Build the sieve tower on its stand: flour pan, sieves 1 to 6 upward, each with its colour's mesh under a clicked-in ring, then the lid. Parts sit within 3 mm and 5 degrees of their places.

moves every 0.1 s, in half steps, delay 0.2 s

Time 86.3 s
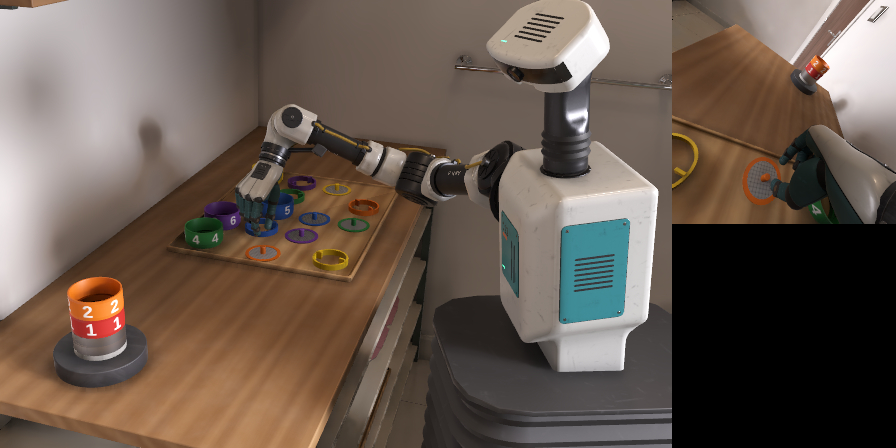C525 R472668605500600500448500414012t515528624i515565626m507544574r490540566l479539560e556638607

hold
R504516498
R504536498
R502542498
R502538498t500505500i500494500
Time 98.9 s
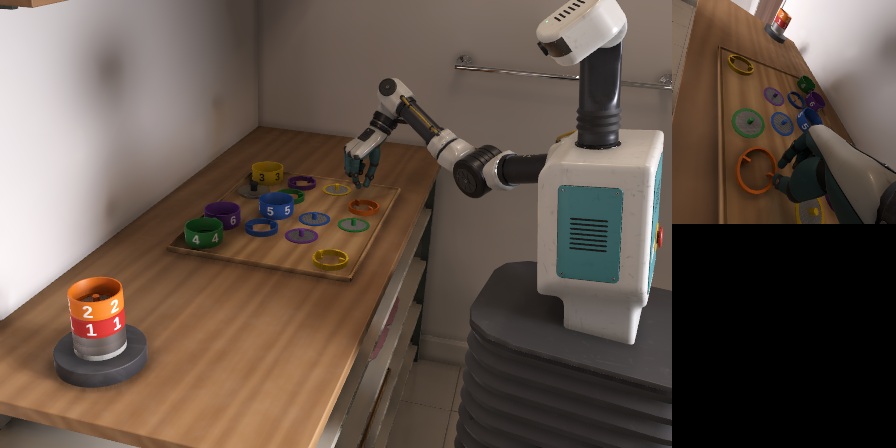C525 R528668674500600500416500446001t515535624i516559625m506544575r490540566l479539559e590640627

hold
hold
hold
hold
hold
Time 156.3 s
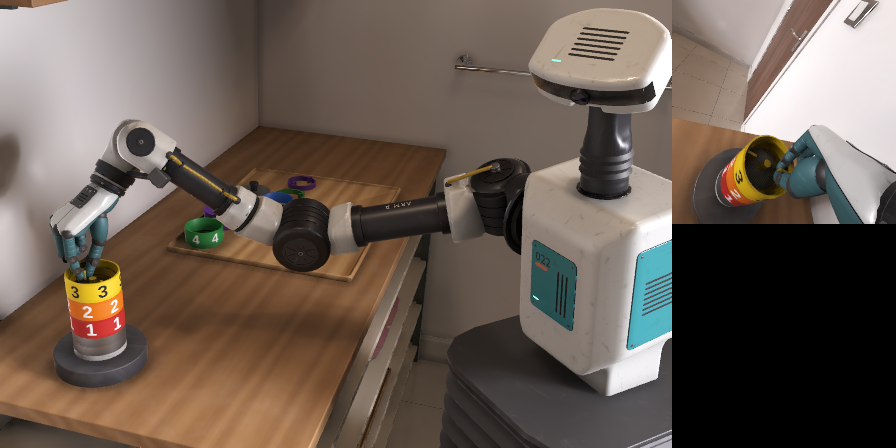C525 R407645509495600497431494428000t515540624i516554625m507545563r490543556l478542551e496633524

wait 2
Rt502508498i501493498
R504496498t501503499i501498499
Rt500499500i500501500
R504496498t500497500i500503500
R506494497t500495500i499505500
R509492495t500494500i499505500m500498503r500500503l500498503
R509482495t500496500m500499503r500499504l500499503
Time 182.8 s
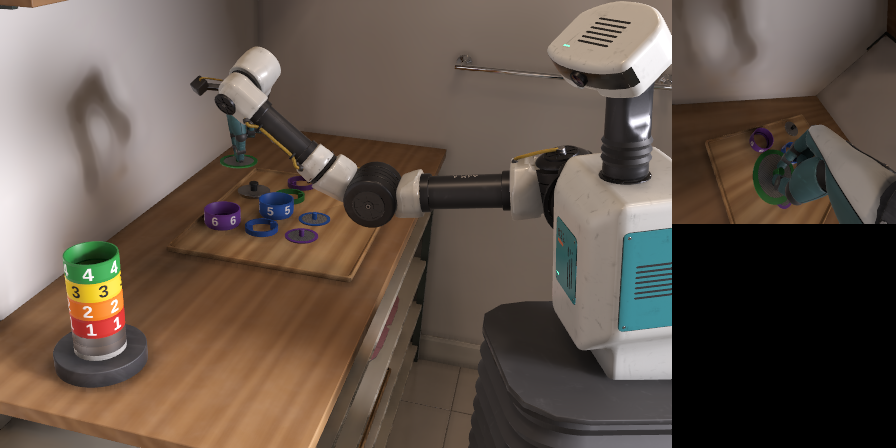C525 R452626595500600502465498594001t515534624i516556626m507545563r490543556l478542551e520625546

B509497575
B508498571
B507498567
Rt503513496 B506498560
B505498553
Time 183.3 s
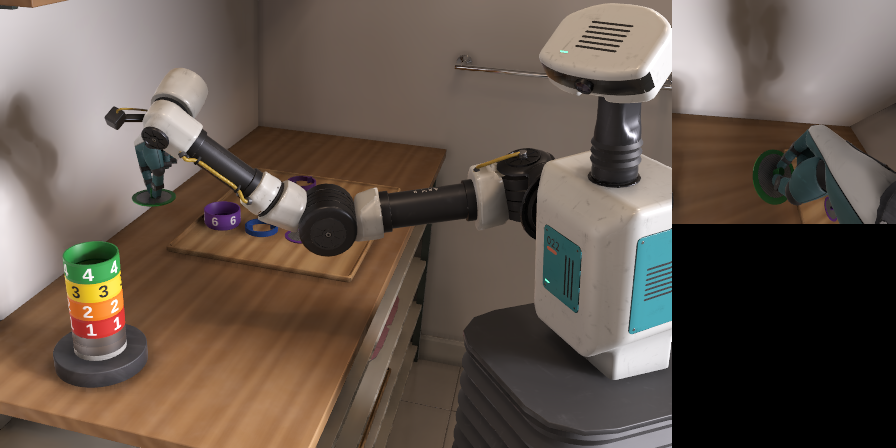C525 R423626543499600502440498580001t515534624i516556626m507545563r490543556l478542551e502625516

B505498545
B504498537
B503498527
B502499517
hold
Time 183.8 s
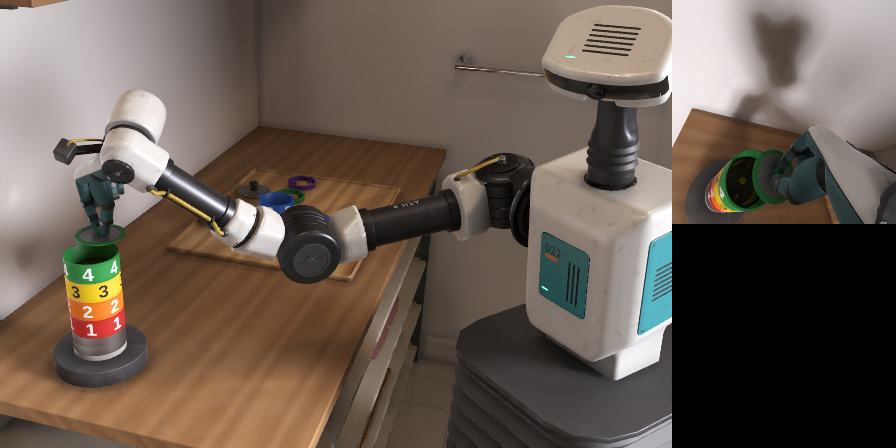C525 R414626511499600502427498569001t516534624i516556626m507545563r490543556l478542551e497625500

hold
hold
hold
hold
hold
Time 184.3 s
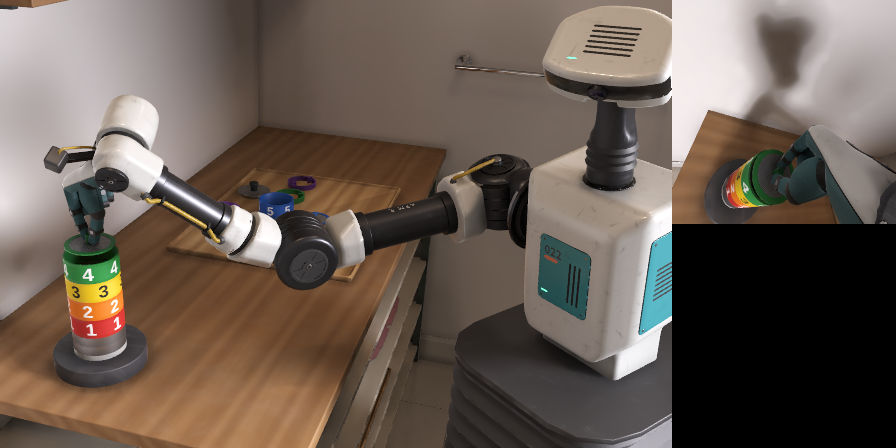C525 R413626505498600502425498567001t516534624i516556626m507545563r490543556l478542551e496625497

hold
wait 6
R502506504
R499514508498500498500
R499514508
R502508502
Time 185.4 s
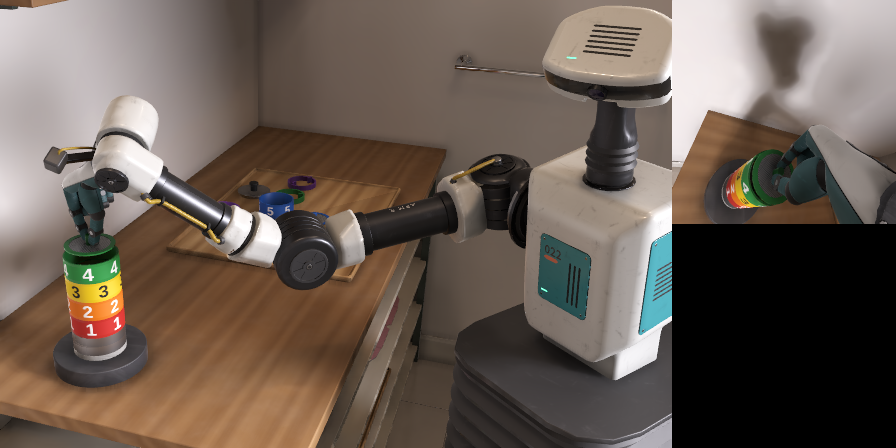C525 R412627505499600502425498567001t516534624i516556626m507545563r490543556l478542551e496626498

R504506498
R504508498
R504514500
R504520500
R502522500
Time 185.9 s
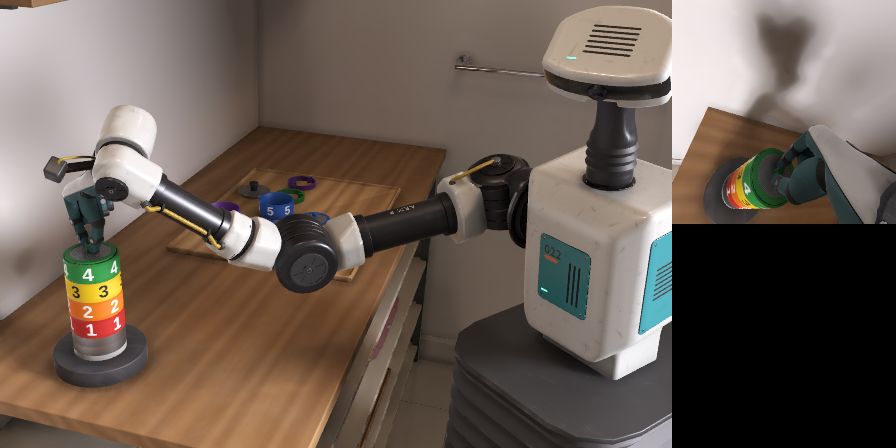C525 R412631506500600501425499567001t516534624i516556626m507545563r490543556l478542551e496629499

R502520498
R504516498
R504510497
R502504498
Rt501514495
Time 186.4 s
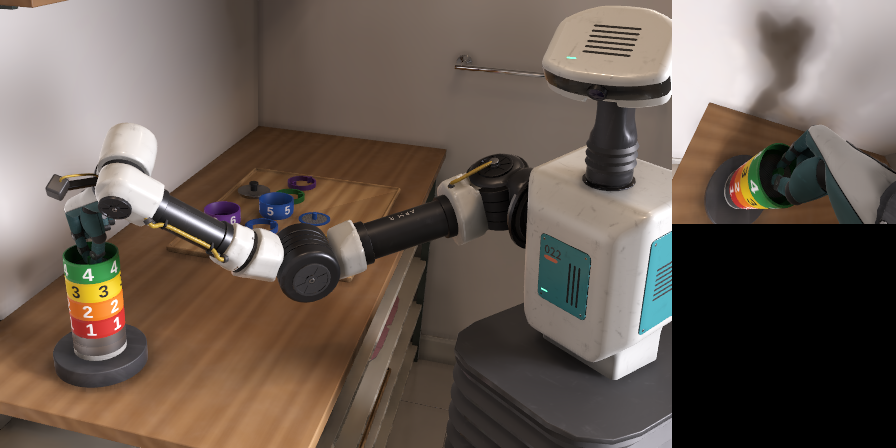C525 R412637506500600501425499567001t516534624i516556626m507545563r490543556l478542551e497633500

R504500500
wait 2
R504498500t501507498i501493498
R504496500t500500501i500500501
Rt500498500i500502500
R502492500t500496500i499504500
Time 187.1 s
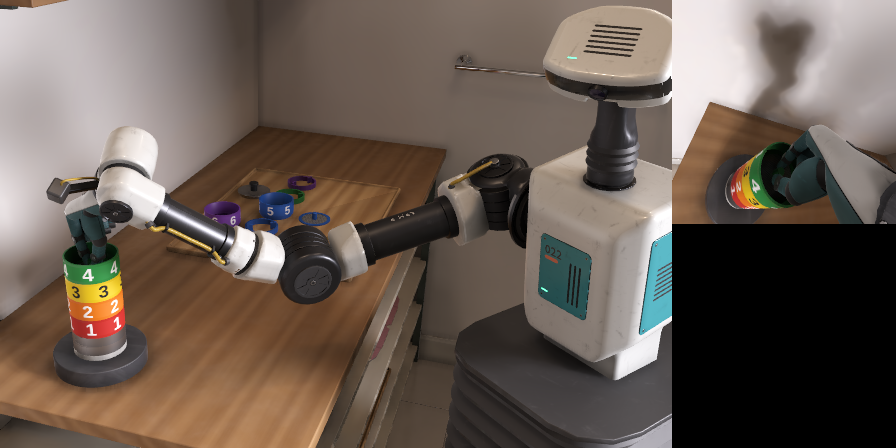C525 R412638506499600501425499567002t516533624i516556626m507545562r490543556l478542551e497633500

R502482498t500490499i499512498m500500502r500499502l500499501
R504468498t500490500i499513499m500499507r500497503l501497503
R504454498t499496500i499508499m500499505r500498506l500499504
R504448500m500498505r500499504l500499503
R504462500i500499500m499498504r500500503l500501504
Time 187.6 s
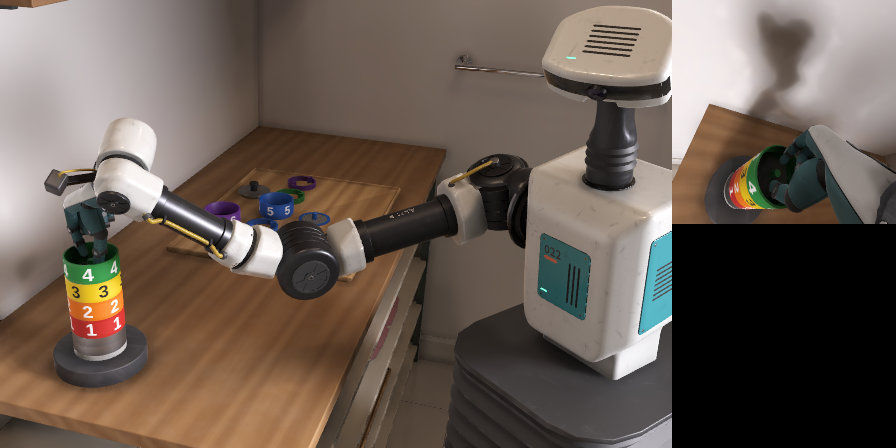C525 R412632506500600501425499567018t516523624i515569625m507544568r490540559l478540554e496629499

Rr500500502l501499504
Rm500500502r500500502l501499504
Rm500501502r500500502
Rr500500502
Rr500500502 B500499494
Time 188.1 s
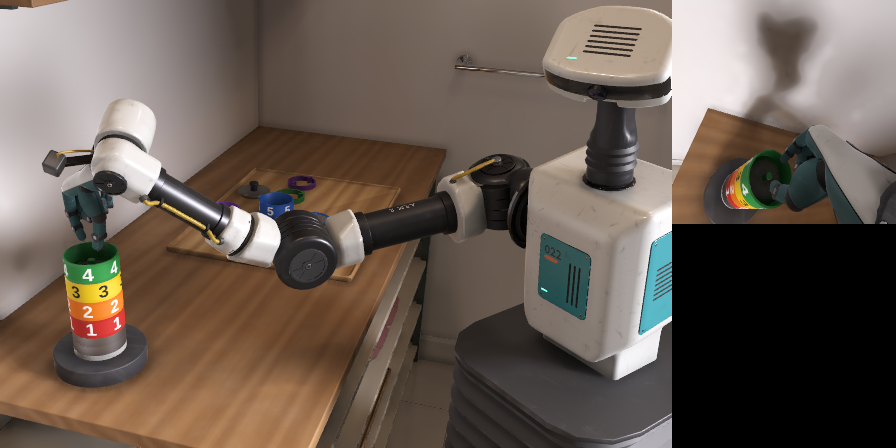C525 R412628506500600501425499567015t515525624i515569625m506542572r490540564l479539559e496626498

Rm500501501r500500502 B501496484
Rm500501501 B502493472
B503491461
Rm500501501 B504488451
B504486443
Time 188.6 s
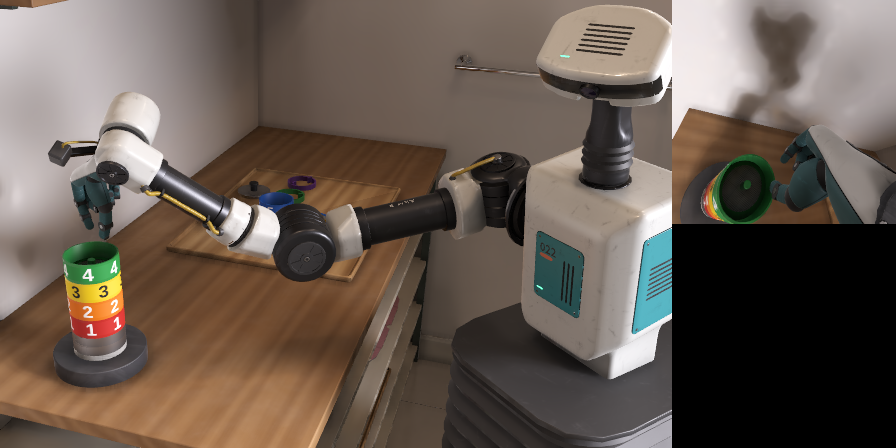C525 R412628523500600501431499572016t515525624i515568625m506543573r490540566l479539559e495626509

B504485436
B504483431
B505482426
B505482424
B505482423
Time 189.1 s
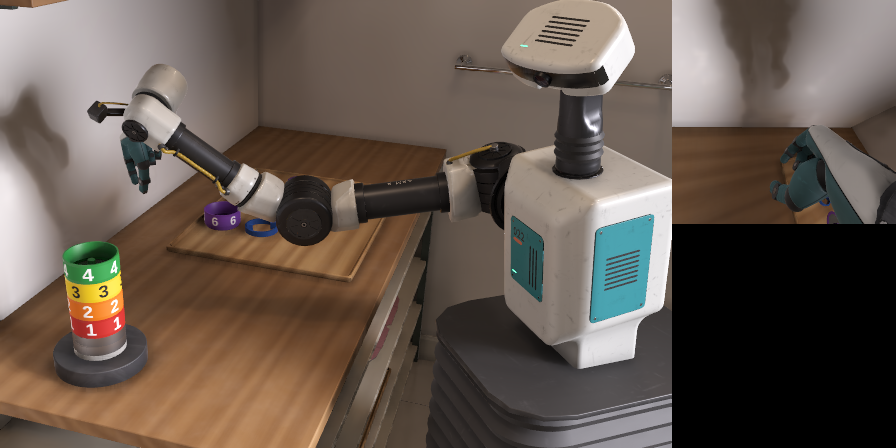C525 R421628577500600501451499587016t515525624i515568625m506544574r490540566l479539559e498626543

B505482424
R504494497 B505482427
B504483430
B504485437
B504486444
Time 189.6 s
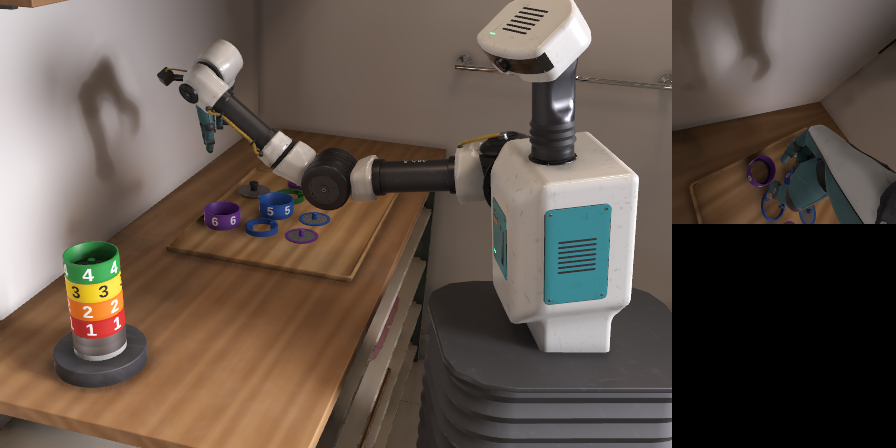C525 R447628634500600501477499597016t515525624i515568625m506544574r490540566l479539559e511626579

B503489453
B502491463
B502494473
B501497485
hold
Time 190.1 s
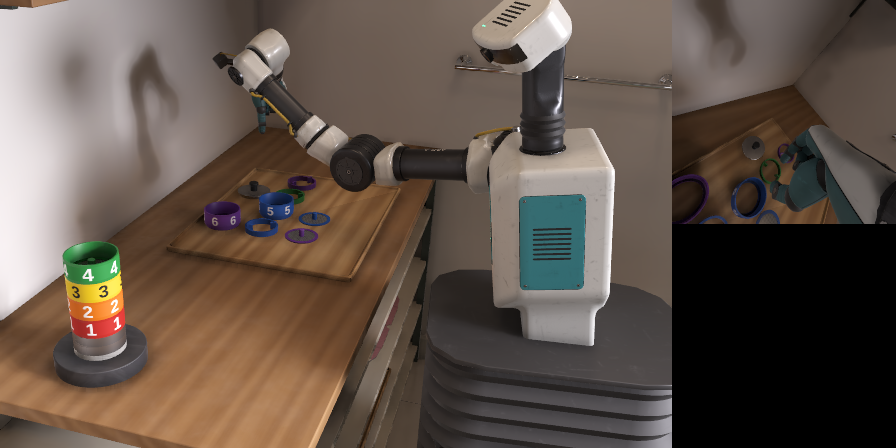C525 R470628663500600501494499600016t515525624i515568625m506544574r490540566l479539559e523626598

hold
hold
hold
hold
R518492514500502500500t500509500i500492500
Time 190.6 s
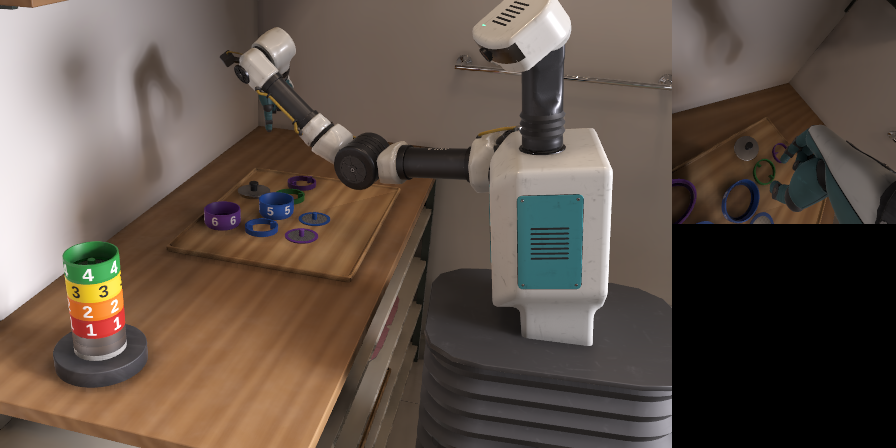C525 R471628664501600501495499600016t515525624i515568625m506544574r490540566l479539559e524626599

R534488532500504500500t500502500i500499500
R549502548500506500500t501507499i501494499m500500498r500500498l500500499
R556522555500508500500t500504500i500496500m500500501r499500500l501500500
R549550548500508500500t500503500i500497500m500500501r500500501l500500501
R534570534500508502500t500502501i500498501r500500501l500500501
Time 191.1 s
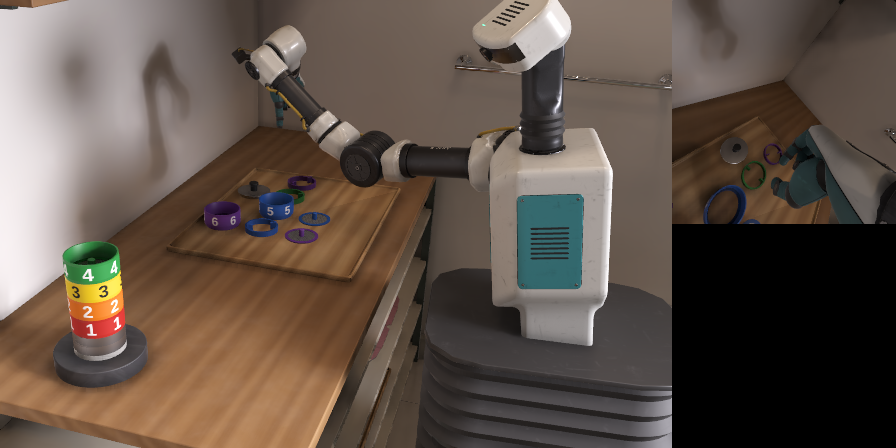C525 R480630674501600501499499600006t515532624i516562625m507544573r490540565l479539559e529628606

R523582523500508502500t500501500i500499500
R520586517500508500500t500507498i501493498m500500498r500500498l500500498
R517590512500508500500t500503499i500498499m499500500r500500499l500500499
R515586512500508500500t501506498i501494498m500500498r500500499l501500499
R511570507500506500500t500498501i500502501m500500501r500500501l501500501
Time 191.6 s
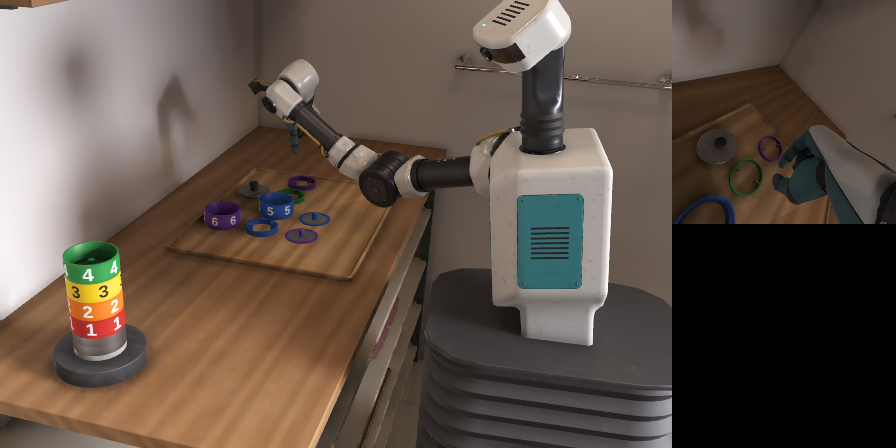C525 R487653681500600500507500600000t515537623i516557624m506544573r490540565l478539559e540642610

R508552503500504500500t500503499i500497499m500500499r500500499l501500499
R504534500t501508498i501493498m500500497r500500497l500500497
R502522498t499497501i499504501m500500501r500500501l500500501
R502510496t500500501i500501501m500500501r500500501l500500501
R502504496t499494502i499505502m500500502r500500502
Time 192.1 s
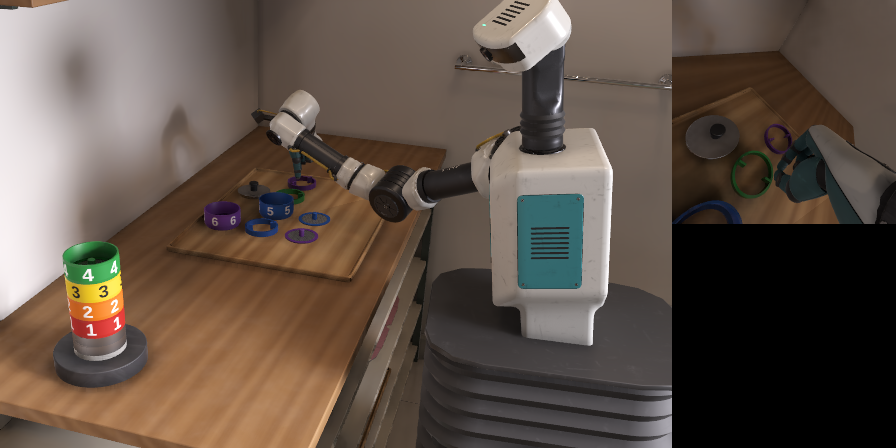C525 R488667683500600500510500599000t516541623i517554623m506544572r490540564l479539557e544648610

Rm500500501l500500501
R502498498r500500501
hold
hold
hold
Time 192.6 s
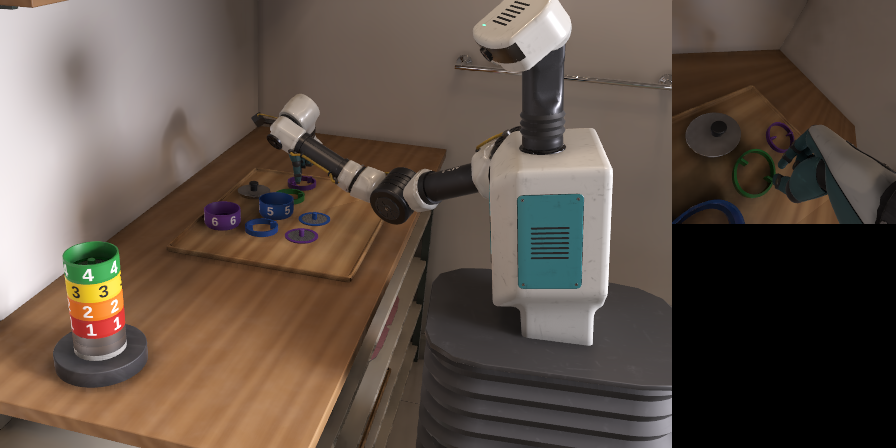C525 R488668683500600500510500600001t515535624i516559625m506544574r490540566l479539560e544649610

R500516496500504502500
R500538496500506502500
R502542496
R502534498
R502524498
R504516497
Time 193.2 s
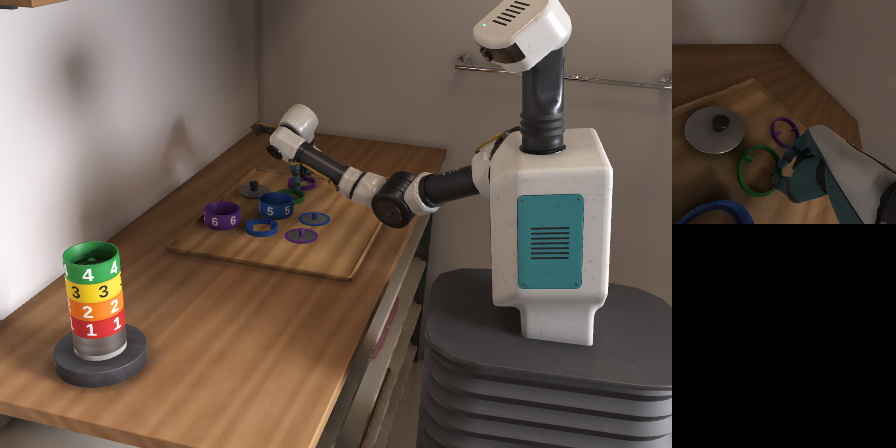C525 R488676683500600500513500599001t515535624i516559625m506544574r490540566l479539560e546652609

R506506497
R508500497t500506500i500495500
R508494497
R506496497t500506500i500495500
Rt500502500i500496500
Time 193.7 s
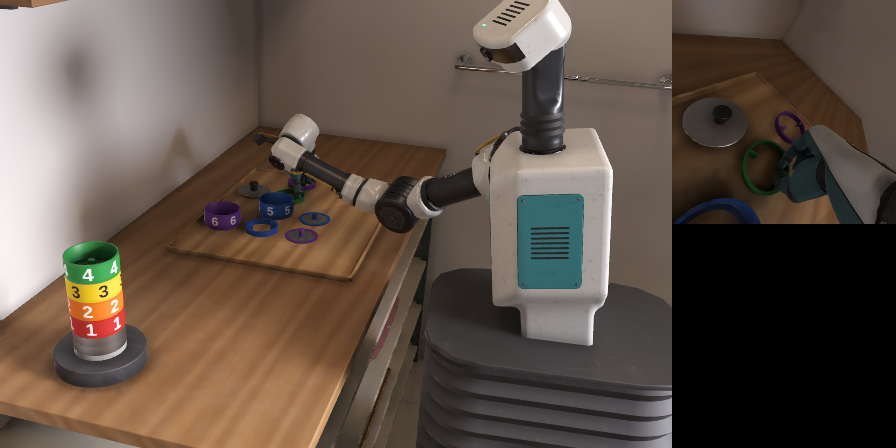C525 R489680683500600500513500599000t515537625i516557626m506544574r490540566l479539560e547654609

R502494498t501505498i501494498m500500499r500500499l500500499
R502486498t501509496i502490496m500500497r500500497l501500497
R502474498t502511496i502490496
R502456496t501512496i502490496m500500497r500500497l501501497
R502444496m500500497r500500497l501500497
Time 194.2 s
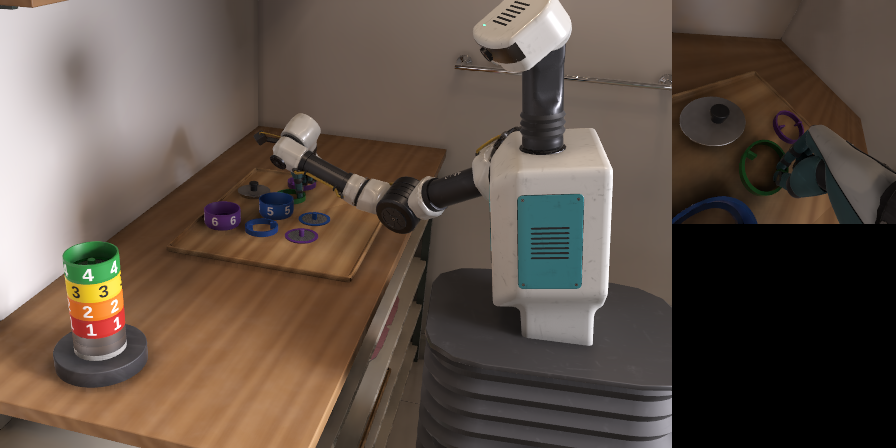C525 R489679683500600500513500599000t515540624i516554626m506544572r490540564l479539558e547653609

R502440498t501511497m500500497r500500497l501500498
R502446498500492500500i501489496m500500497r500500497l500500498
R502466498500454500500
R502486498500414500500m500500497r500501497l500500498
R504496498502392500500
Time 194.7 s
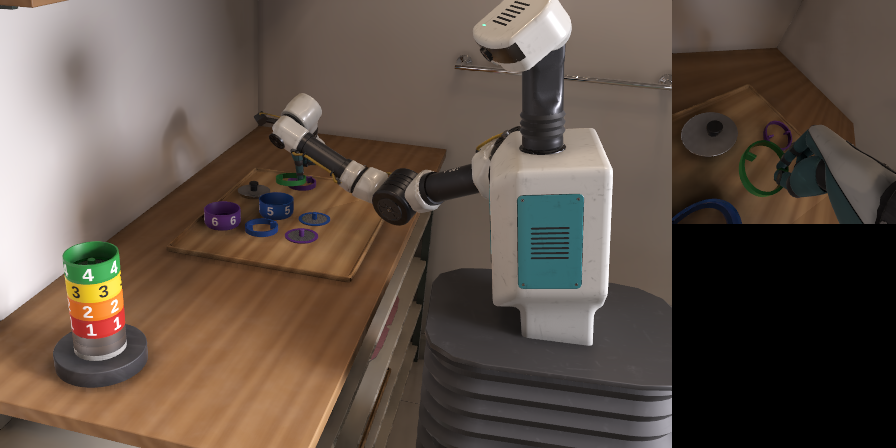C525 R489666683499600500506500600000t515541624i516555626m506544568r490540560l479539554e548650612

R502496498502388500500m500500497l500501498
R500496496500392500500
R500492496498400502500m500501498r499501499
R500468496500420504500
R502438498502448504500m500501498l500501499
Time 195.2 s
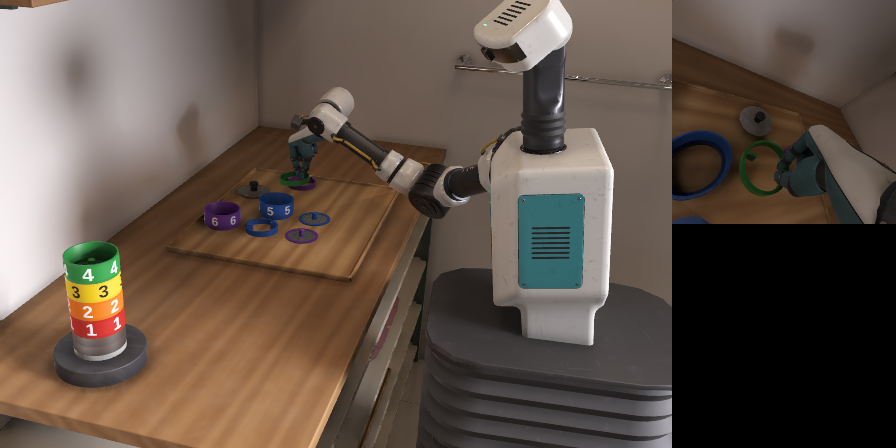C525 R490666683501600500421501562000t515541624i516555626m506544564r490541558l479540552e570648626

R504420498502466504500r500501499
R504416498502470504500
R504418498502470504500
R504420498502470504500
R504418498502470504500
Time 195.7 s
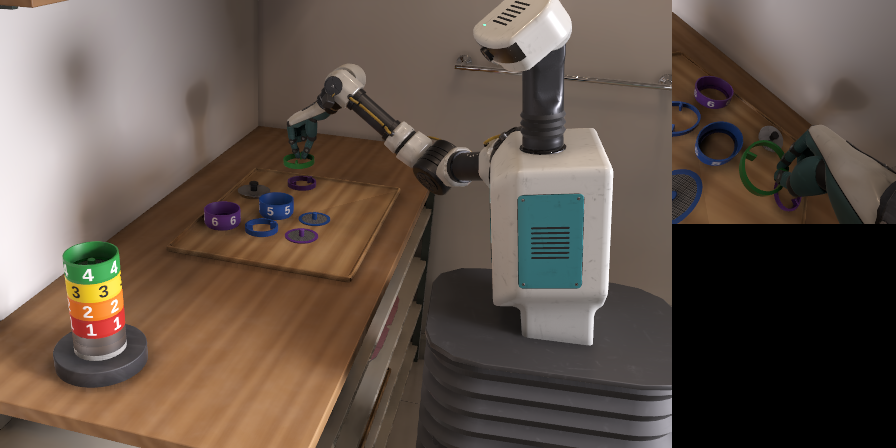C525 R490649683497600501403497522000t515541624i516555626m507545562r490542556l478541551e566636631

R504418498502472504500
R506428499502476502500
R506442501500484502500
R508464503500492500500
R509484505
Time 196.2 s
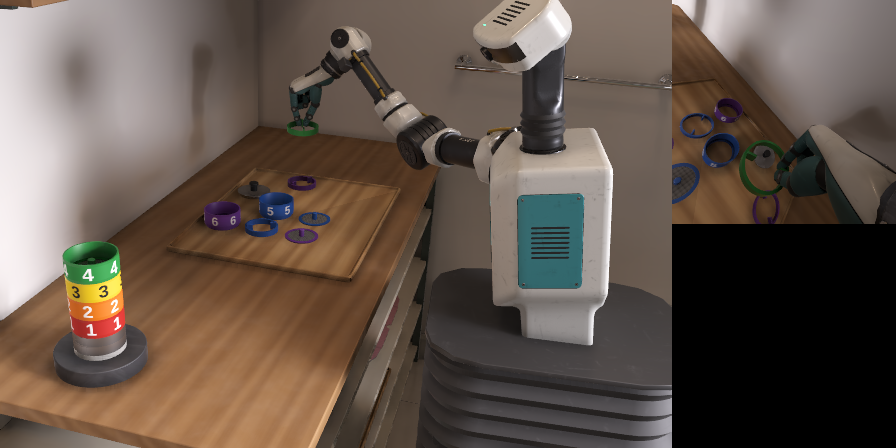C525 R490629684494600502400494497000t515541624i516555626m507545562r490542556l478541551e556621630

hold
R504496500
hold
hold
hold
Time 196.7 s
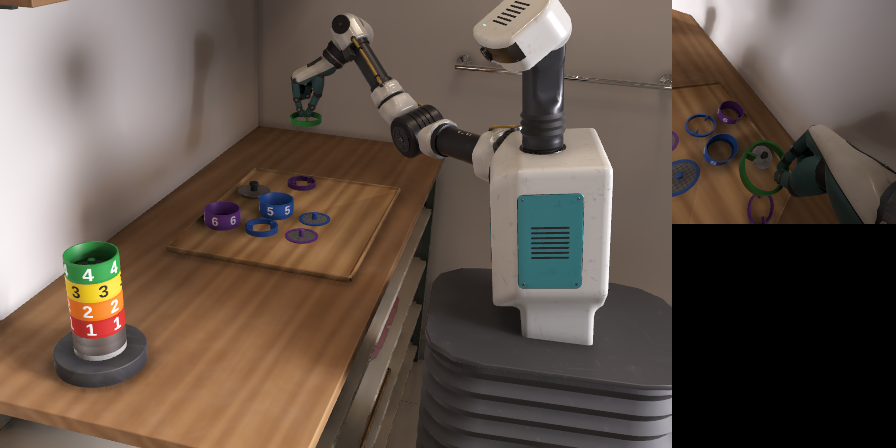C525 R491626685494600501400494495000t515541624i516555626m507545562r490542556l478541551e555619630

hold
hold
R503496494
Rt503510496r500501499
hold
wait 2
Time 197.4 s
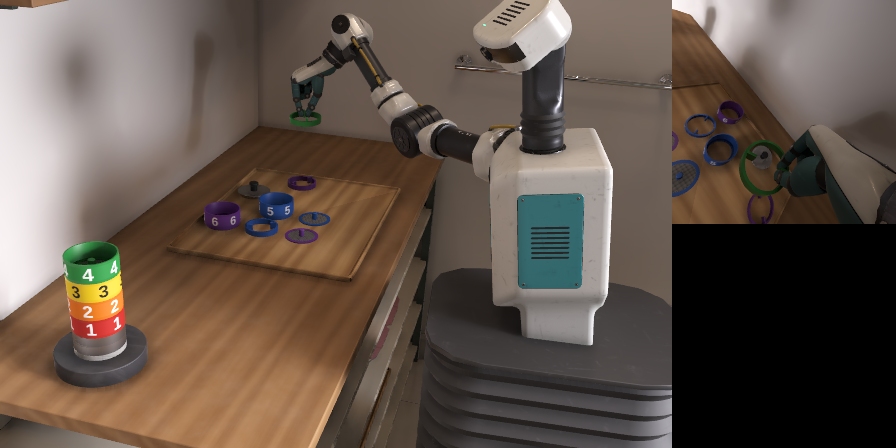C525 R491626685494600501400494495000t515541624i516555626m507545562r490543556l478541551e555619630

B500500501
B500502507
B499504517
B498506528
B497508538
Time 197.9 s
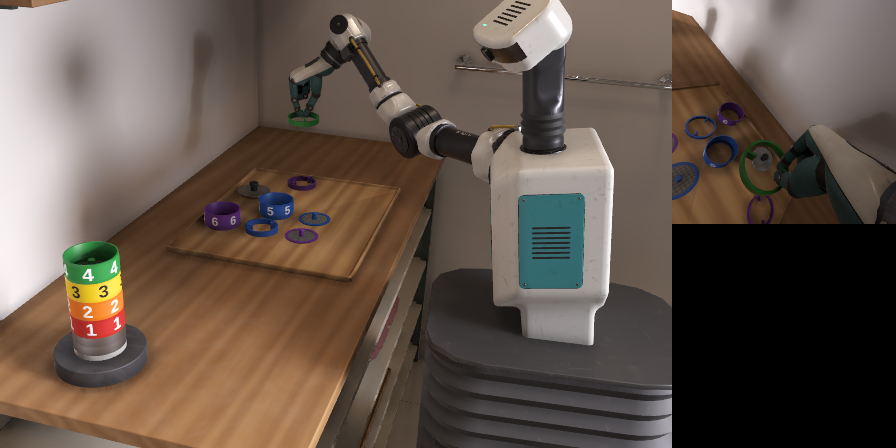C525 R487627682494600501400494493000t515540624i516554626m507545562r490543556l478541551e552619628

B497509547
B496511555
B496513561
B496514568
B495515573
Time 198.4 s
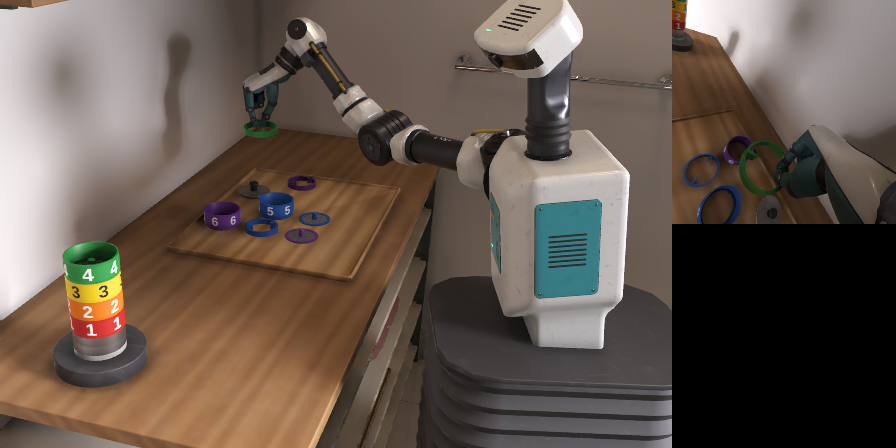C525 R458627653494600500403494475000t515540624i516554626m507545562r490543556l478541551e532619612

B494516576
B494516578
R506496499500500502500 B494516579
B494516579
Rt501510497 B495515576
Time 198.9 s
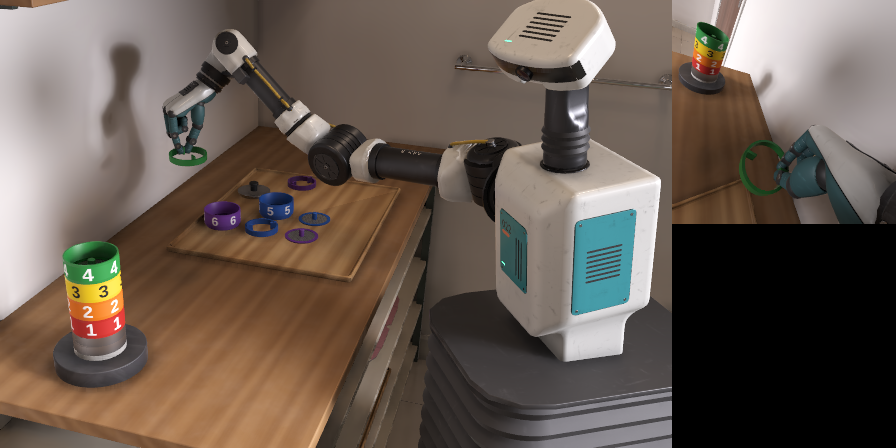C525 R425626598494600498415494448000t515540624i516554626m507545562r490543556l478541551e507619580

B495515574
B495514569
B496513564
B496511556
B497510548
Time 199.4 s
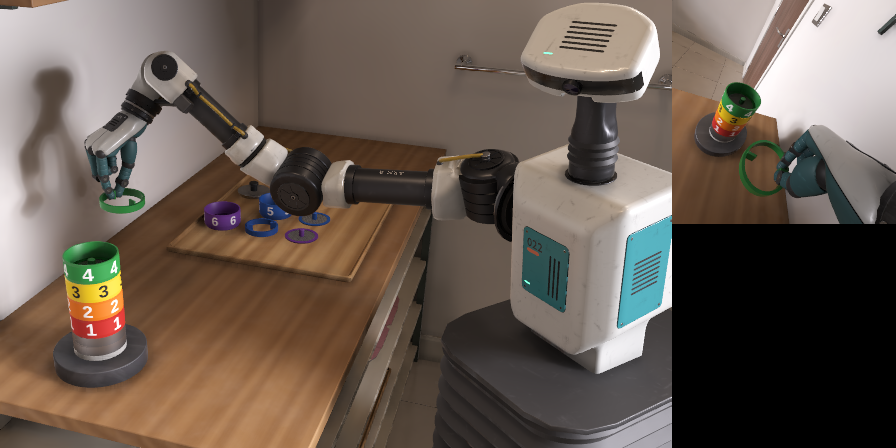C525 R409626539494600497433494426000t515540624i516554626m507545562r490543556l478541551e493619545

B498508539
B498506530
B498504521
B499502511
hold
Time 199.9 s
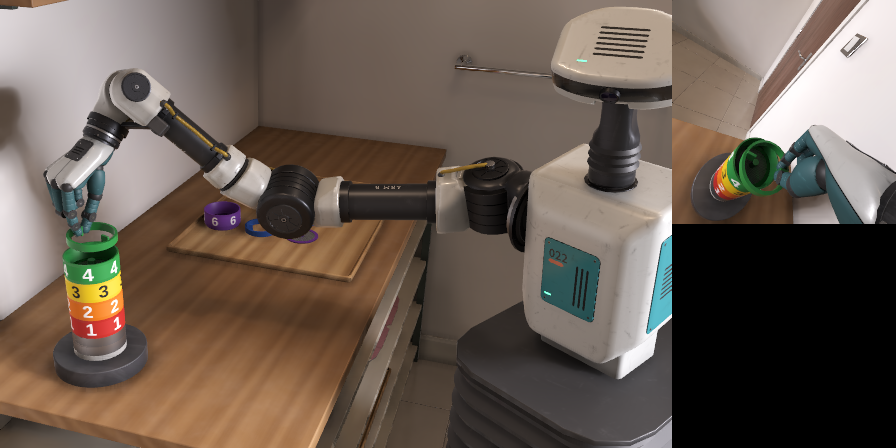C525 R407627509495600496443494418000t515540624i516554626m507545562r490543556l478541551e490619527

hold
hold
hold
hold
hold
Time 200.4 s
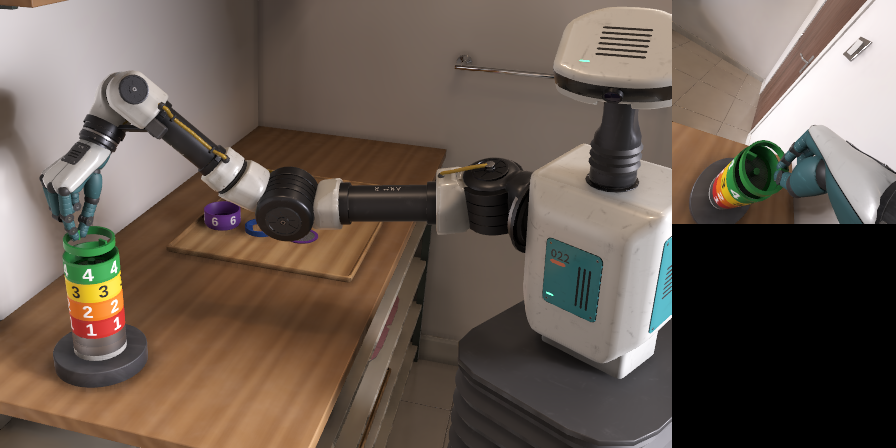C525 R407627508495600496444494418000t515540624i516554626m507545562r490543556l478541551e490619526

hold
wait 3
R504506502
R502516502498500502500
R502520502
R504516500
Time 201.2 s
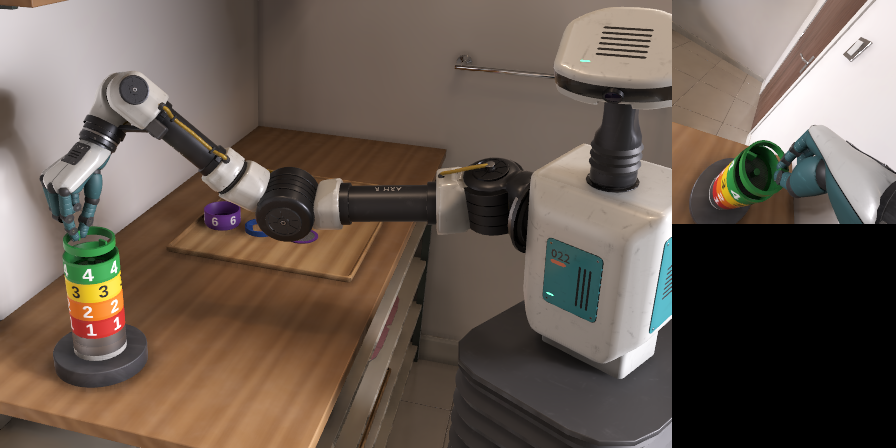C525 R407628508495600496444493418000t515540624i516554626m507545562r490543556l478541551e490621527

R506516501
R506516501
R504518500
R504516498
R504512498
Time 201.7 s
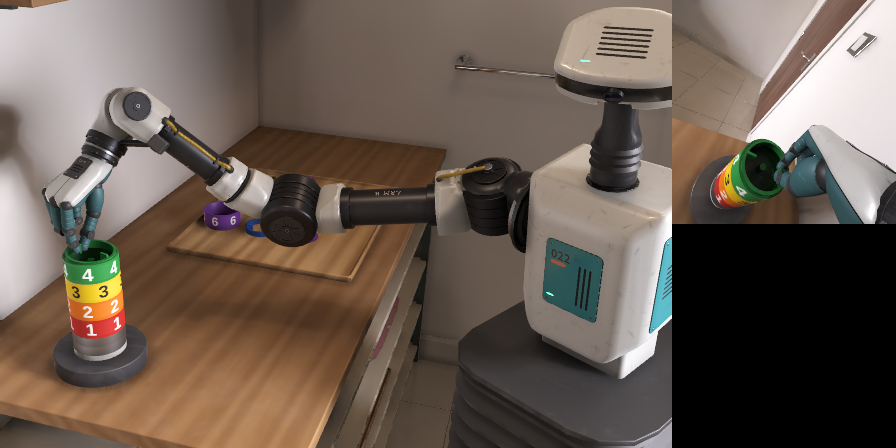C525 R407634508494600495444492418000t515540624i516554626m507545562r490543556l478541551e492625531

R504508500
R504504500
R504500500
hold
hold
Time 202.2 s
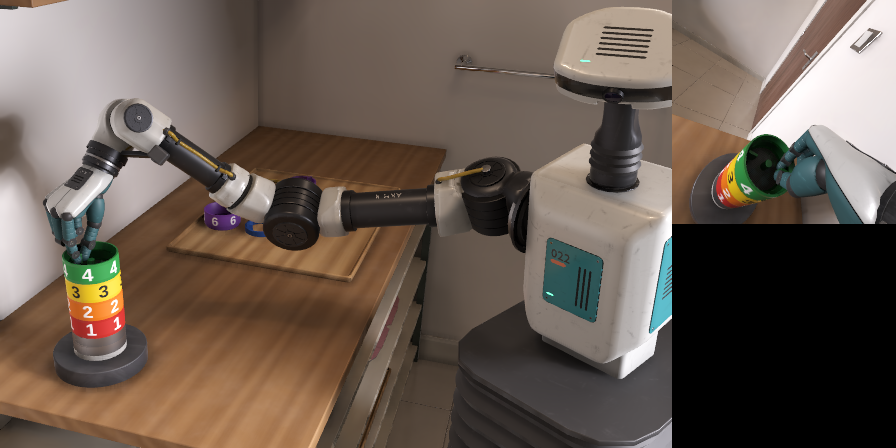C525 R407637508494600495444492418000t515540624i516554626m507545562r490543556l478541551e492626532

Rt501505498i501494498
Rt500501500i500500501
Rt500498500i500502500
R506496499t500496500i500504499
R508496497t500493500i499505499m500499503r500499502l500499501
R510492497i499506498r500498506l501498505
R510480497i499504500m500499507r500499504l500499504
